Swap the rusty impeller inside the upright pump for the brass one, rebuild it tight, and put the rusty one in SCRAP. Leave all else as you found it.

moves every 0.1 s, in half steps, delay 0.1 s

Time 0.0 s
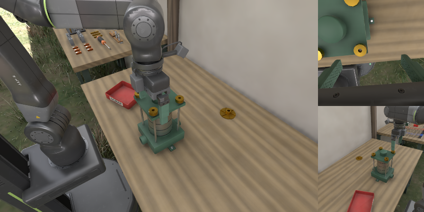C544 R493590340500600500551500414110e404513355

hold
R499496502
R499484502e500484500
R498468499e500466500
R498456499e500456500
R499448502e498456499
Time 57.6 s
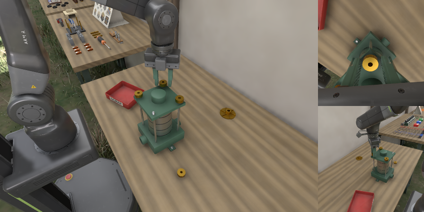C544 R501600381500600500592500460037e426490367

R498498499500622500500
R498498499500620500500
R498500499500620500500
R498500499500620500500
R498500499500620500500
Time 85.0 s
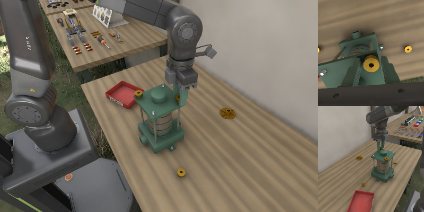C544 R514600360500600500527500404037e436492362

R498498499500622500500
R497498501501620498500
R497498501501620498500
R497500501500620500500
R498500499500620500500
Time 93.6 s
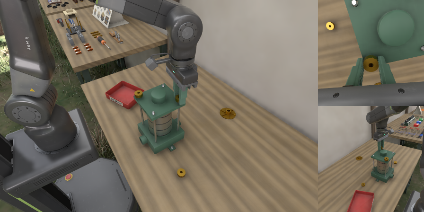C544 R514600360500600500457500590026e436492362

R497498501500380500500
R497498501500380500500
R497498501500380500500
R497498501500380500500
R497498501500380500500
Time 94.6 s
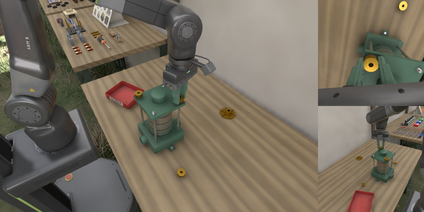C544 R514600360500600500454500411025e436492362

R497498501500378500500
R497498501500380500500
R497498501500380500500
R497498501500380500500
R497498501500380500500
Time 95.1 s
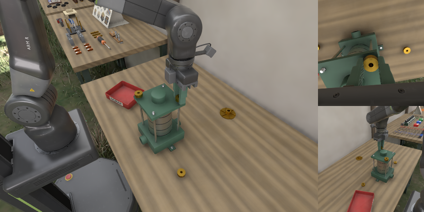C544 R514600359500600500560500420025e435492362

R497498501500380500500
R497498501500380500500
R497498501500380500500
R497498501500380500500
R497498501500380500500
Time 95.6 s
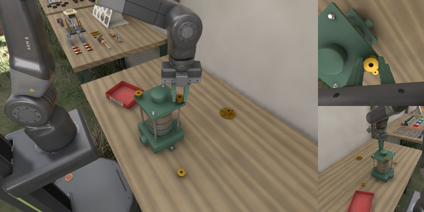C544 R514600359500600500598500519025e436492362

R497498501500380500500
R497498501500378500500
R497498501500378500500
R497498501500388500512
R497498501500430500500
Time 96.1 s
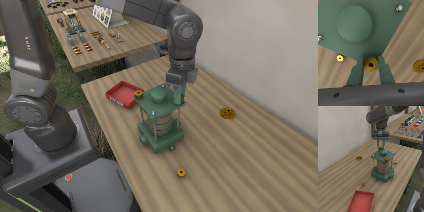C544 R514600360500600500526500597025e436492362

R497498501500474500500
hold
hold
hold
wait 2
R497500501500548500500
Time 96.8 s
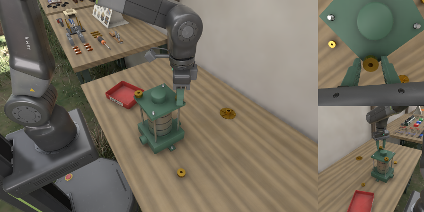C544 R514600360500600500505500600037e436492362

R497500501500596500500
R498498499500614500500
R498498499500616500500
R498498499498618499500
R497500501498616499500
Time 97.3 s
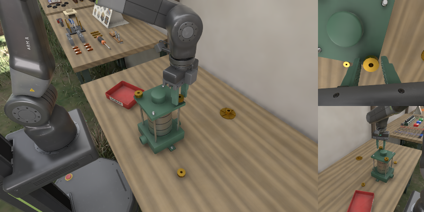C544 R514600360500600500581500559037e436492362

R499500502500616500500
R499498502500616500500
R498498499500616500500
R497498501500616500500
R497498501500616500500
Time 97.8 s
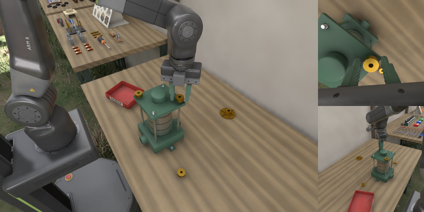C544 R514600360500600500594500466037e436492362

R498498499500608500463
R498500499500568500500
R497500501500526500500
hold
hold
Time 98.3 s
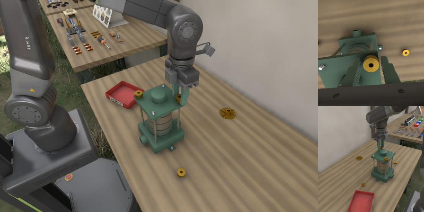C544 R514600360500600500546500411033e436492362

R497498501
hold
hold
R497498501500450500500
R497498501500402500500
R497498501500386500500
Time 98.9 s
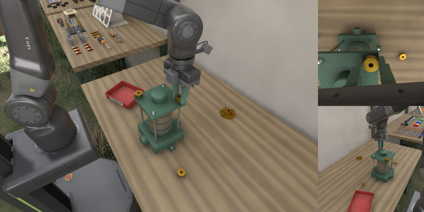C544 R514600360500600500567500426026e436492362

R497498501500386500500
R497498501500384500500
R497498501500384500500
R497498501500384500500
R497498501500382500500
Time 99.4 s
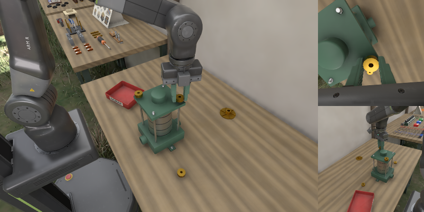C544 R514600360500600500594500534026e435492362

R497498501500382500500
R497498501500384500500
R497498501500384500500
R498498499500392500500
R498494499500432500500
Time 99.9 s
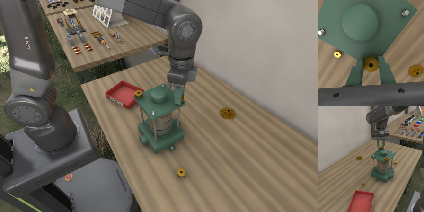C544 R514600360500600500516500599026e435492362

R499492502
R497494501500496500500
hold
hold
hold
R500494500
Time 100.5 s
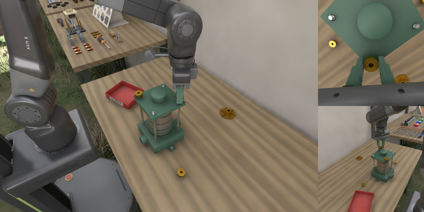C544 R514599360500600500505500600026e435492362

R499486497500504500500
R495468484500524500500
R488454467500546500500
R483460444500560500500
R480480425500566500500
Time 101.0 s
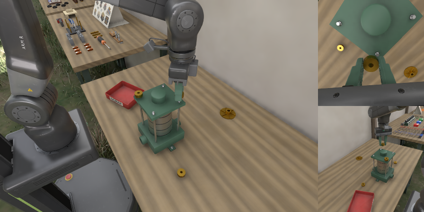C544 R513591353500600500534500594026e431490359

R476498410500574500500
R474514401500580500500
R476534402498584499500
R477552408497586501500
R479572422499586502500
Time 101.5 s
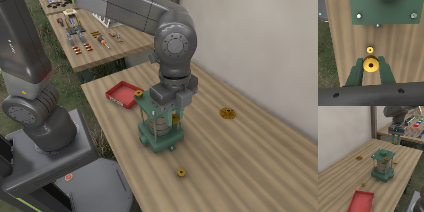C544 R507596330500600500585500553026e430490353

R482586437500586500500
R486598453498586499500
R489604465497586501500
R493606478498586499500
R496606487498586499500
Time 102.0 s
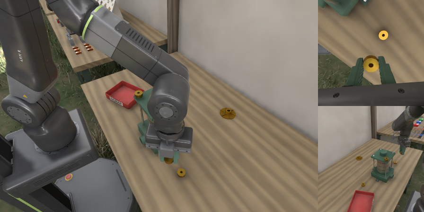C544 R504624315500600500594500467026e447498344

R496606494500584500500
R496602498500580500500
R497580501500564500500
R497554501500546500500
R497532501499524497500
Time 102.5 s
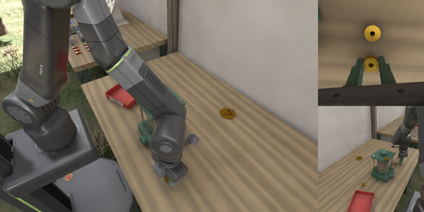C544 R504648314499600500555501417026e464510340

R497516501499508497519
R499504502500500500500
hold
hold
hold
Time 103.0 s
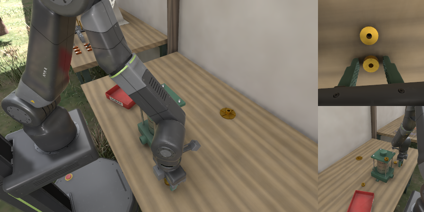C544 R504651314500600500552500415045e466511339

hold
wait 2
R497478501500518500500
R497452501500538500500
R498422499500558500500
R497400501500576500500
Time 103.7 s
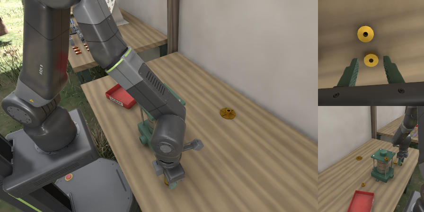C544 R504641314500600500529500404045e459506341

R497388505498586499500
R495386511500590500500
R491388518500590500500
R487390525500590500500
R483396538500590500500
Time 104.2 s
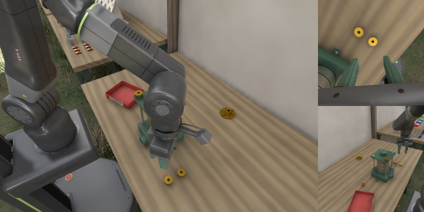C544 R502611317500600500449500414045e437493347

R477402549500590500500
R471416566502590501500
R465430579502590501500
R458452591500592500500
R456470599500592500500
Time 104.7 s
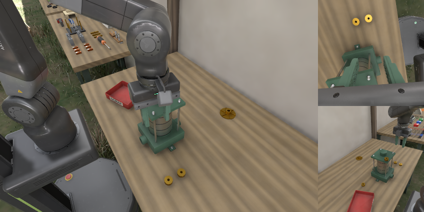C544 R494590336500600500402500481045e415486354

R455486603502590501500
R455496603502588501500
R458504595500582500500
R465512583501574498500
R474532565503568499500
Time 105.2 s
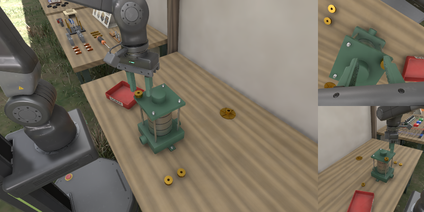C544 R483589361500600499417501555045e402485356

R480550548502564501500
R488552528502552501500
R495542509500536500500
R500522500500520500500
R500506500
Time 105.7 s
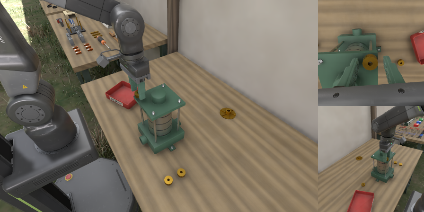C544 R480600368500600499446500584045e407485359

hold
hold
R500502500500498500494
R501504498500500500460
R501504498500500500460
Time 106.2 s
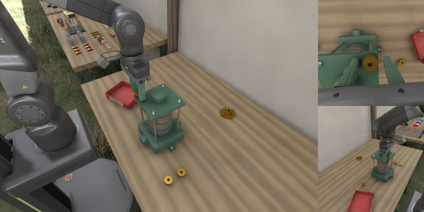C544 R480601368500600500446500584045e407486359

R498500499500500500460
R498500499
R498500499500500500473
hold
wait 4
R500500500500450500500
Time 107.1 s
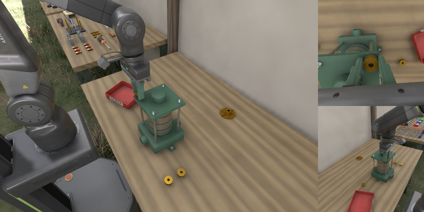C544 R480601368500600500446500584027e408486359

R500500500500400500500
R500500500500382500500
R500500500500380500500
R498500499500380500500
R498500499500380500500
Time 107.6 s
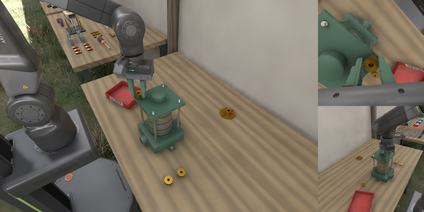C544 R480601368500600500400500497027e407485359

R498498499500380500500
R498498499500380500500
R498498499500380500500
R498498499500380500500
R498498499500378500500
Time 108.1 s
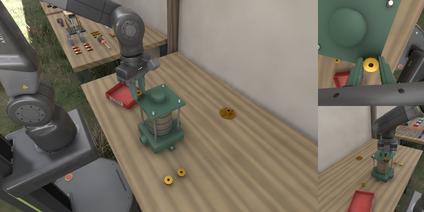C544 R480601368500600500459500409027e407485359

R498498499500378500500
R498498499499380502500
R498498499499380502500
R498498499500380500500
R498498499500380500500
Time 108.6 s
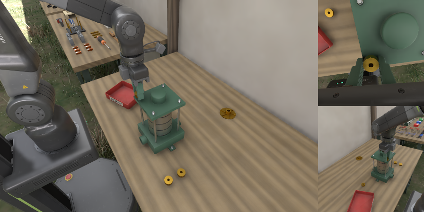C544 R480601368500600500556500417027e407485359

R498498499500380500500
R498498499500380500500
R498498499500380500500
R498498499500380500500
R498498499500378500500
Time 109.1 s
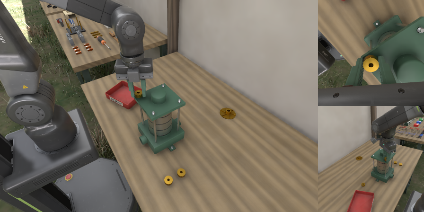C544 R480601368500600500597500525027e407485359

R498498499500378500500
R498498499500380500500
R498498499500380500500
R498498499500380500500
R498498499500388500510
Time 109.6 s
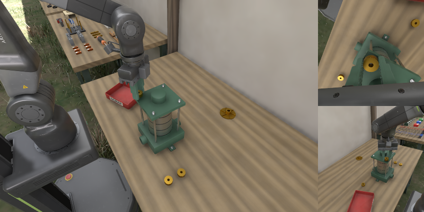C544 R480601368500600500520500598027e407485359

R498498499500430500500
R498498499500474500500
hold
hold
R500500500
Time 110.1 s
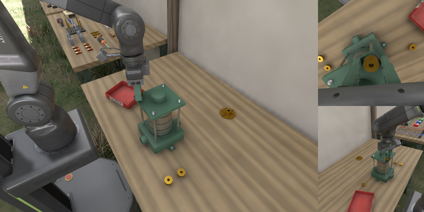C544 R480600367500600500488500599037e407485359

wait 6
R500500500
hold
hold
R500500500500550500500
R500500500500600500500
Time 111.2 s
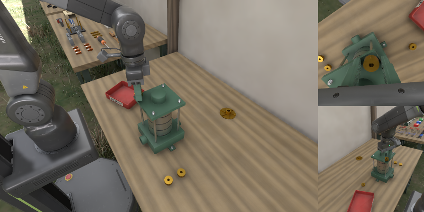C544 R480601367500600500488500599037e407486359

R500498500500618500500
R500498500500618500500
R497500501500620500500
R497500501500620500500
R500500500500620500500
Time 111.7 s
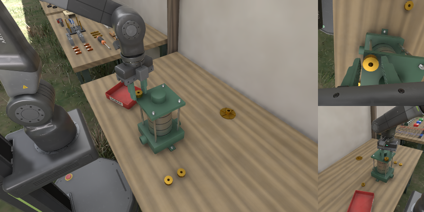C544 R480601368500600500585500552037e407485359

R500500500500620500500
R500500500500620500500
R498498499500620500500
R498498499500620500500
R497500501499620502500
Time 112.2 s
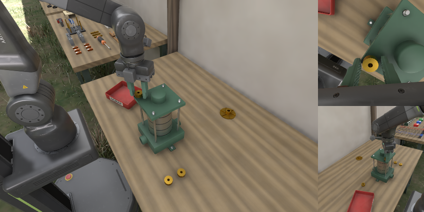C544 R480601367500600500584500446037e407485359

R499500502499620502500
R500500500500620500500
R500500500501620498500
R500500500500622500500
R500498500500622500500
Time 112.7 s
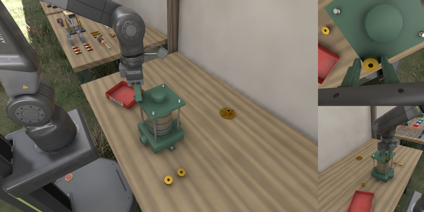C544 R480601367500600500499500400037e407485359

R500498500500620500500
R497500501500620500500
R497500501500620500500
R500500500500620500500
R500500500500620500500
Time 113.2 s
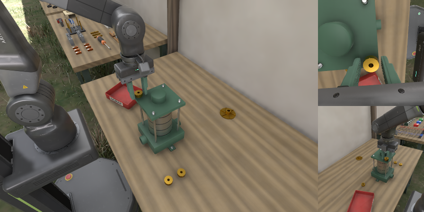C544 R480601368500600500405500468037e408486359

R500500500500620500500
R500498500500620500500
R500498500500620500500
R498500499498612499463
R498500499498570499500
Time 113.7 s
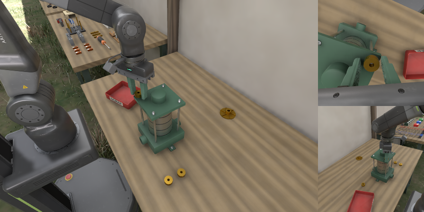C544 R480601367499600500429499571037e408486359

R499500502501526498500
hold
hold
hold
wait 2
R500500500500450500500
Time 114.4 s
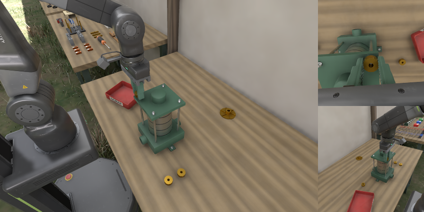C544 R480601368500600500446500584025e407485359

R500500500500400500500
R500498500500380500500
R500498500500380500500
R500498500500380500500
R500498500500380500500
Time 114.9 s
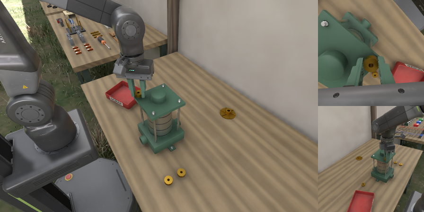C544 R480601368500600500400500508025e407486359

R500498500500380500500
R500498500500380500500
R500498500500380500500
R500498500500380500500
R500498500500380500500
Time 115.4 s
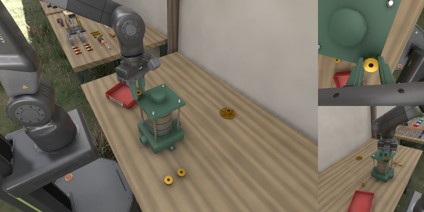C544 R480601368500600500459500409025e407485359

R500498500500380500500
R500498500500378500500
R500498500500378500500
R500498500500380500500
R500498500500380500500
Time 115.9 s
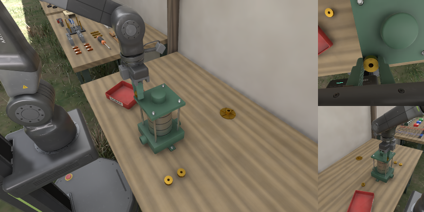C544 R480601368500600500565500424025e407485359

R500498500500380500500
R500498500500380500500
R500498500500380500500
R500498500500380500500
R500498500500380500500
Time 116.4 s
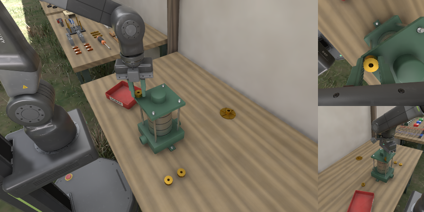C544 R480601368500600500599500514025e407485359

R500498500500380500500
R500498500500380500500
R500498500500378500500
R500498500500378500500
R500498500500388500512
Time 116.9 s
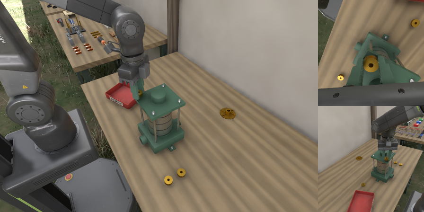C544 R480600368500600500530500595025e407485359

R500498500500430500500
R500498500500474500500
hold
hold
hold
R500500500500550500500
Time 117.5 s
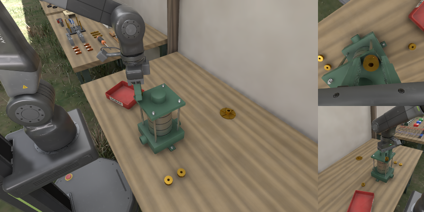C544 R480600368500600500488500599037e407485359

R500500500500600500500
R498500499500620500500
R498500499500620500500
R500500500500620500500
R500500500500620500500
